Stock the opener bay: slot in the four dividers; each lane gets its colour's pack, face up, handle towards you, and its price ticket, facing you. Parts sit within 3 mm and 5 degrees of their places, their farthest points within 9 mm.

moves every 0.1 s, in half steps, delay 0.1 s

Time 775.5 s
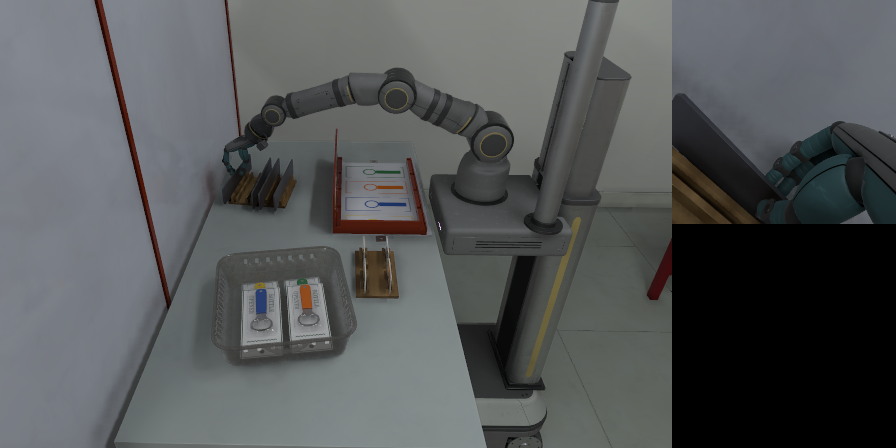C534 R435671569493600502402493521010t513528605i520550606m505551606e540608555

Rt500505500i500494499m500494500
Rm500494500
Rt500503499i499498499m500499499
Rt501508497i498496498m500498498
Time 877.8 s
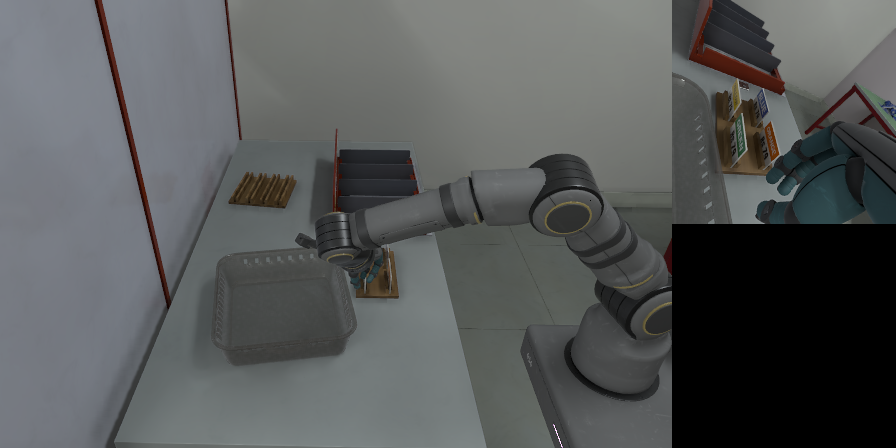C534 R516658439494599515570493571014t513526604i520553606m505553605e576588397

R546502580504584502500
R546506582504584502500
R544514580504582502500
R541520577506578501500
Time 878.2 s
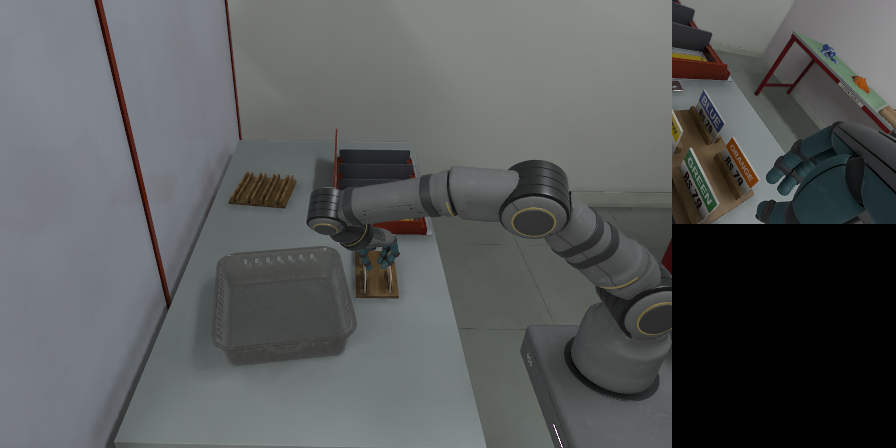C534 R524658451501598519594493533014t513526604i520553606m505553605e571594404

R534530561504564500500
R524534544504546500500
R514528525502526500500
hold
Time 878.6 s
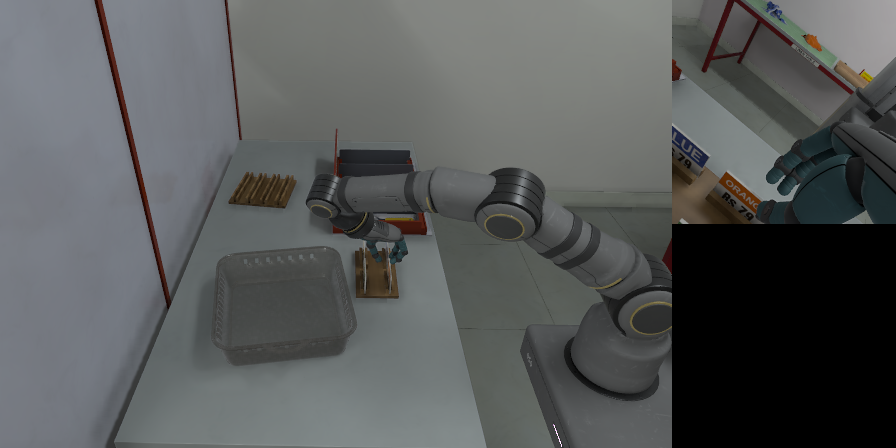C534 R529663461507598520600493499014t513526604i520553606m505553605e567601412

hold
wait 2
R504506504
R509512505
R513518509
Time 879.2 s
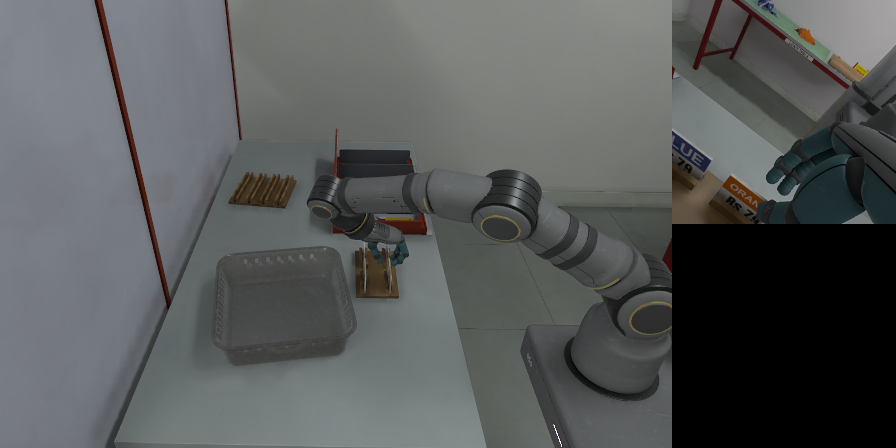C534 R530664462507598520600493496014t513526604i520553606m505553605e566603413

R513520509
R509522507
R506524503
R502526502
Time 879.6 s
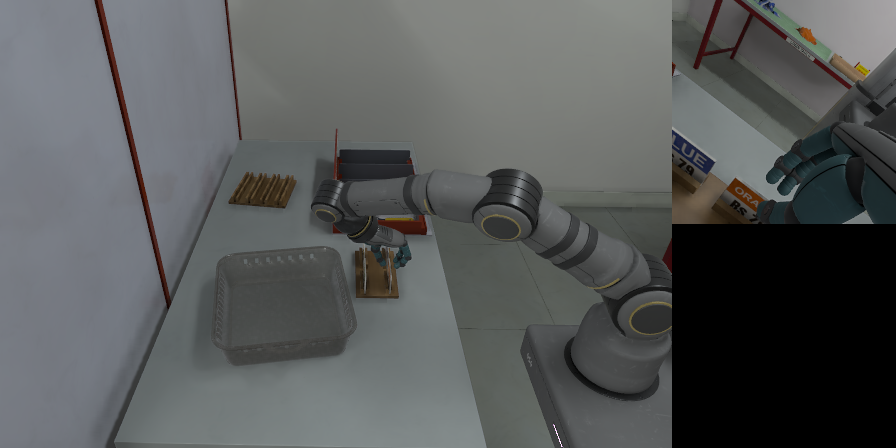C534 R531667463507598520600493496014t513526604i520553606m505553605e566602413

R502528500t500503500i500496500m500497500
R500522500t500505500i500494500m500495500
R500514500t500505500i500494500m500495500
Rt500505500i500494500m500495500
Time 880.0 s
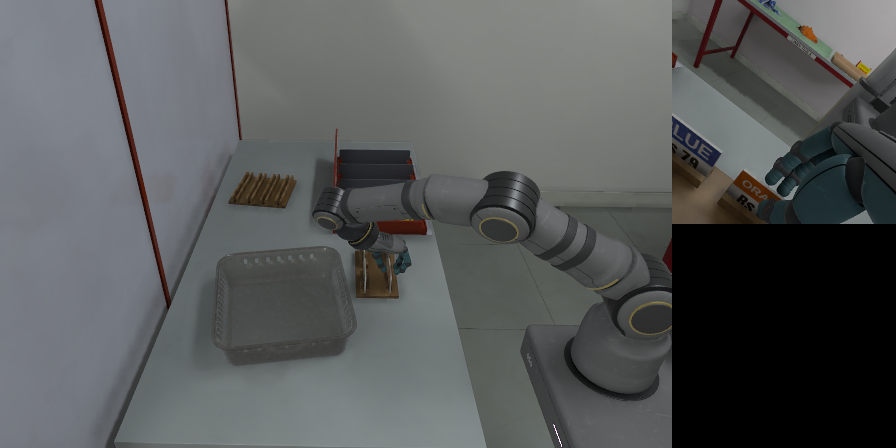C534 R532672463507598520600493496010t513528604i520550606m505551606e565604413

R500502502t500504500i500494500m500495500
Rt500504500m500494500
hold
Rt500504498i499496498m500499498
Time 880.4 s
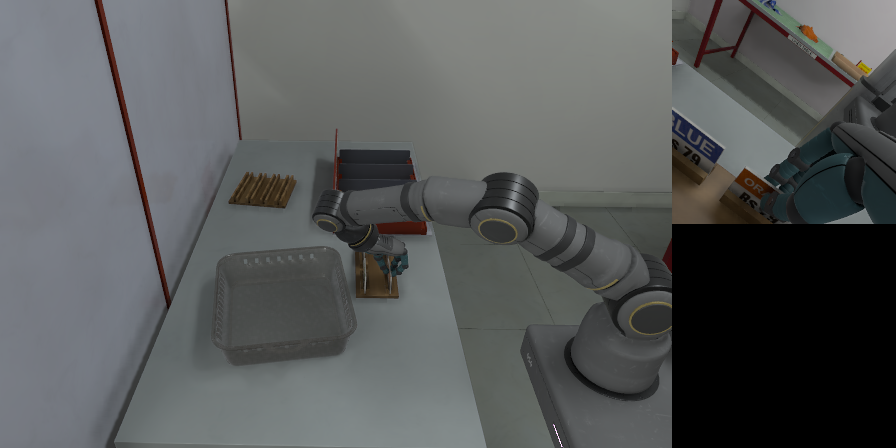C534 R532672463507598520600493496000t513532605i520544606m505545606e565604414

R500500500t501508497i499496498m500498498
R500492500
R500478500t501508498i499495499m500497499
R500456500
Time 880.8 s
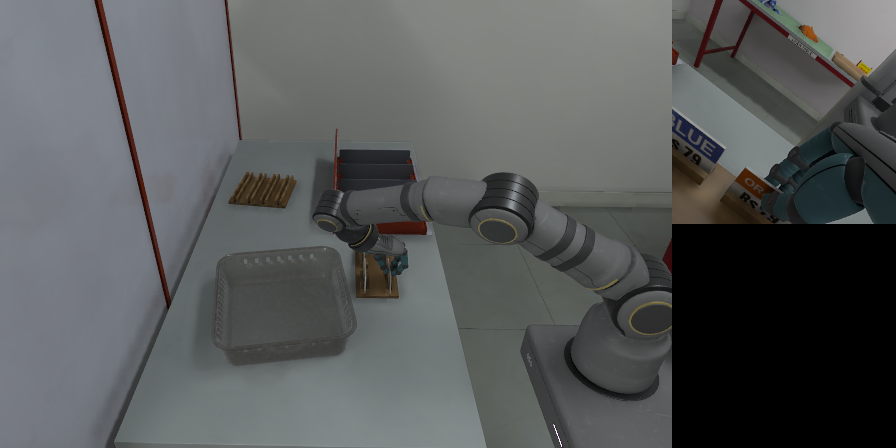C534 R532672463507598520600493496000t513533604i520544606m505545605e565604414

R500432500
R500424500
R500428500
R500448500
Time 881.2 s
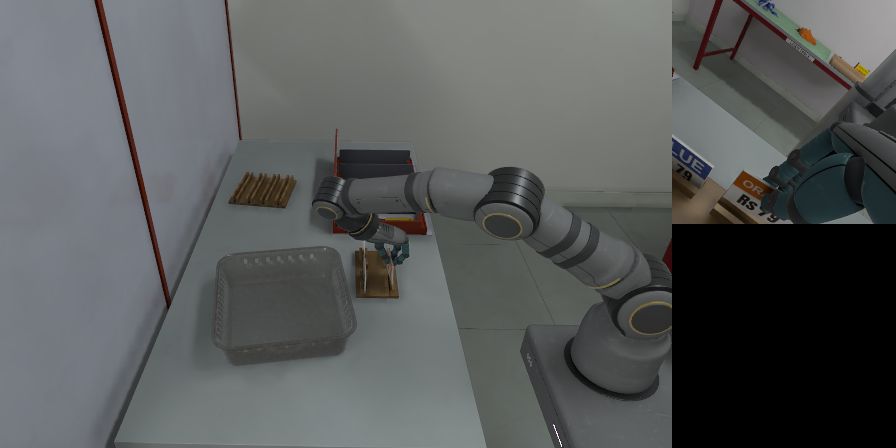C534 R532664463507598520600494496000t513533605i521543606m506545606e567601413

hold
R500486502
hold
hold
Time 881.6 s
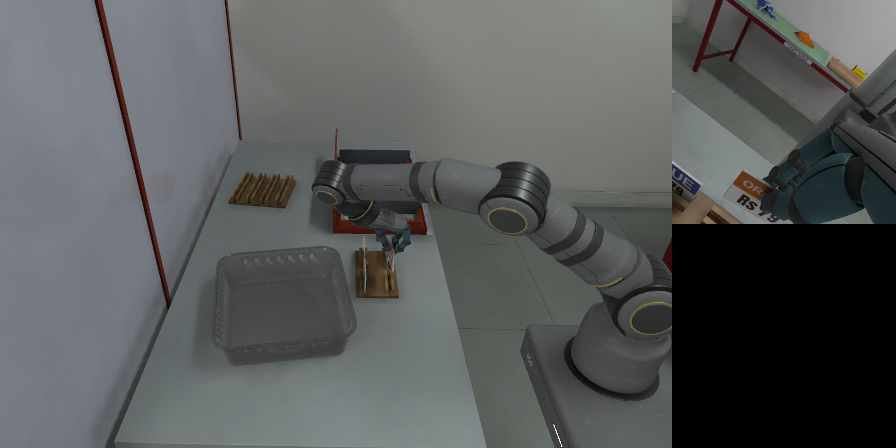C534 R532658463507598520600493496000t513533605i521543606m506545606e568599413

hold
R500500500
B498494500
B496484500
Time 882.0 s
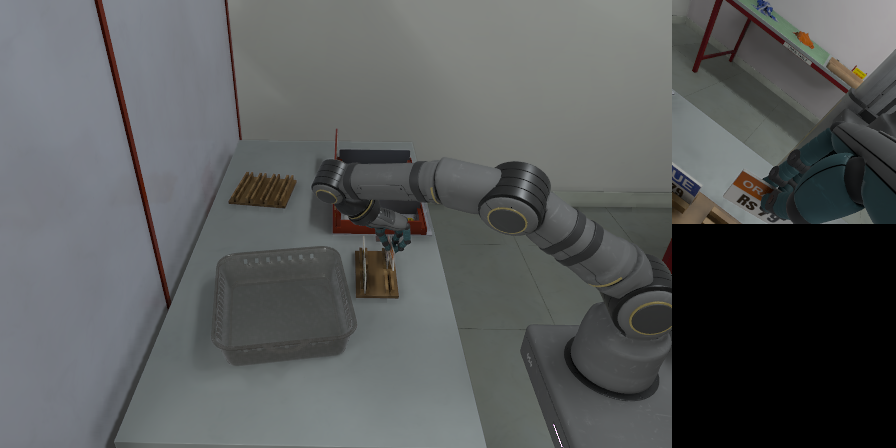C534 R532657463507598520600493496000t513533605i521543606m506545606e568599413

B493471500
R501500506498502500500 B490460500
R500500504 B487450500
B485442500
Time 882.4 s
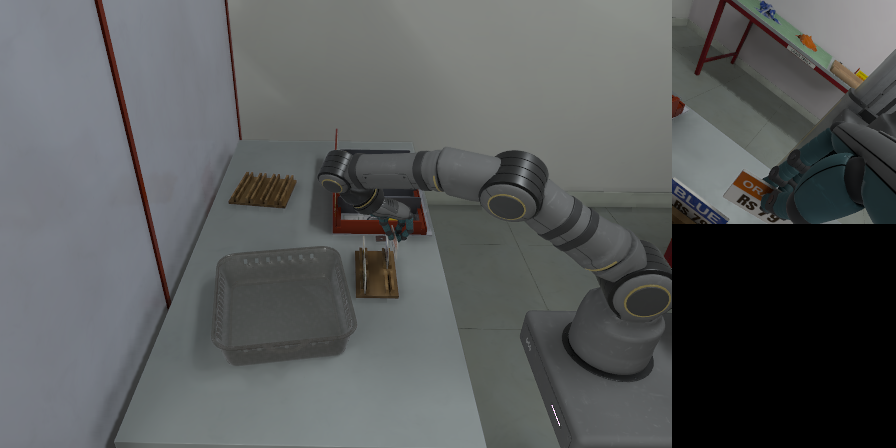C534 R535657475507598520600493496000t513533605i521543606m506545606e571599423

B484436500
Rt502508497m499496498 B483433501
B483432501
B483433500
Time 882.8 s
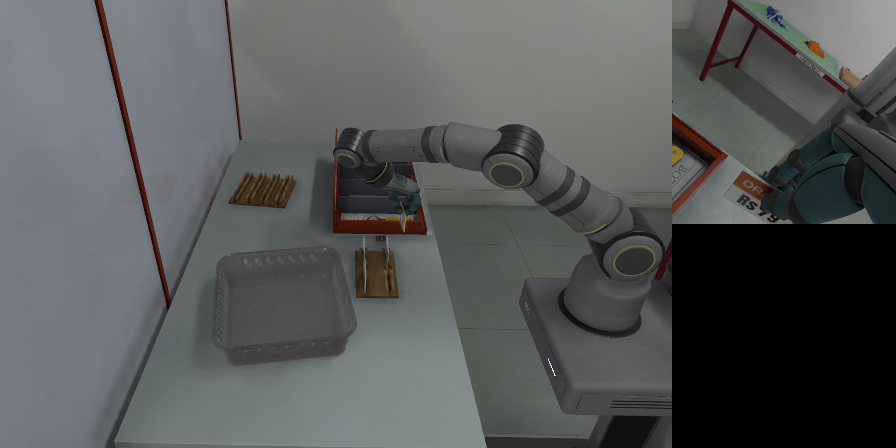C534 R541657497507598519600493495000t513533605i521543606m505545606e578600448

B484436500
B486442500
B488451500
B490461500
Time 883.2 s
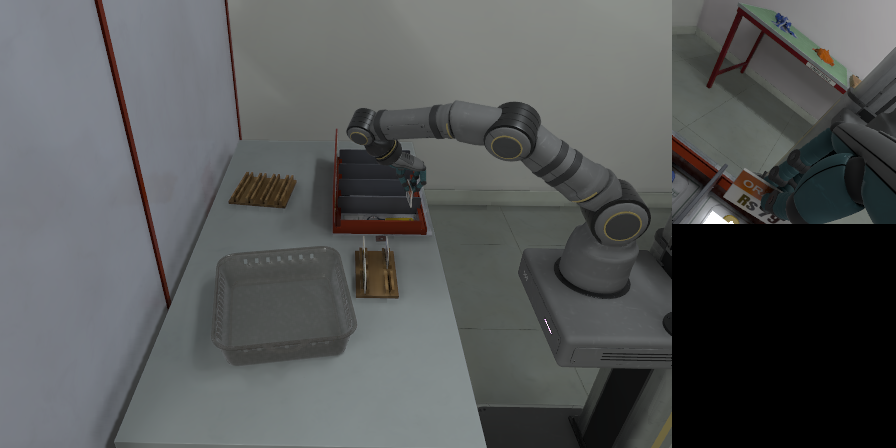C534 R549657526507598519600493495000t513533604i521543606m505545605e585600473

B492472500
B496483500
hold
hold
